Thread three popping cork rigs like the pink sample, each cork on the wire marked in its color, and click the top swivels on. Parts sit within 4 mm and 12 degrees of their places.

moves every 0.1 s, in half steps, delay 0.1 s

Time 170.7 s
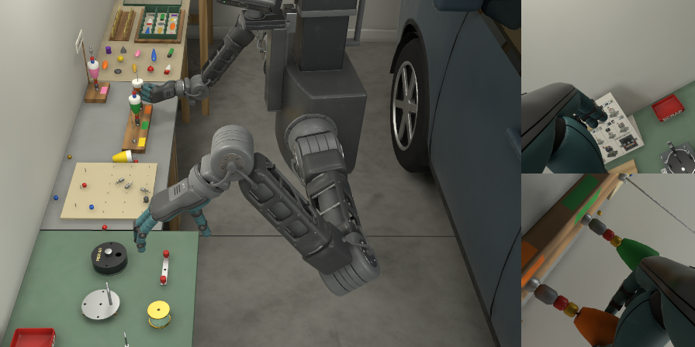C540 R402816738412499547453500412021t515521624i515571626m506544565r490542557e508741735 L470709452501600501599499516096t515512623i521394624m504394625r487393622e553728453

Rt500496500i500504500
Rt500491500i500510499m500500502r500499502
Rt500493500m500499506r500499505
Rt500496500i500505499m500500506r500499506
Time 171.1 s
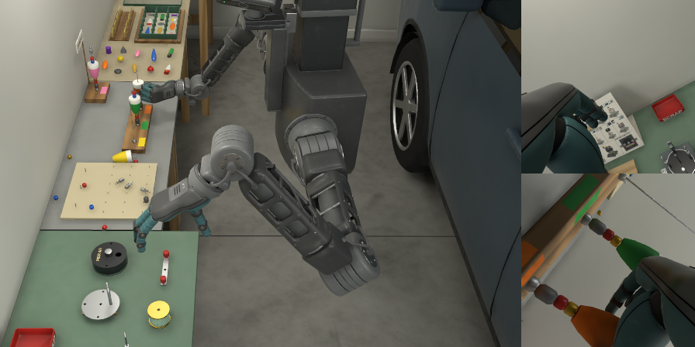C540 R402816738412499547453500412031t515515624i515578626m506544566r490542559e508741735 L470709452501600501599499516096t515512623i521394624m504394625r487393622e553728453

Rm500500506r500499505
R504500497m500500504r500499504
R511500494
R522500488
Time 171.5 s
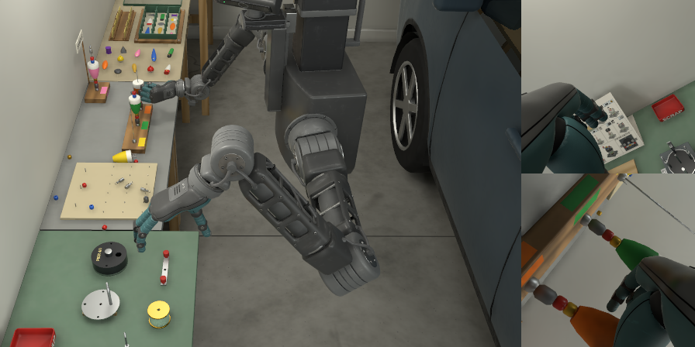C540 R403816738412499547453500412034t515513624i515581625m506543573r490540565e508741735 L470709452501600501599499516096t515512623i521394624m504394625r487393622e553728453

R532500484m500500501
R537500479
R537502481
R528500485
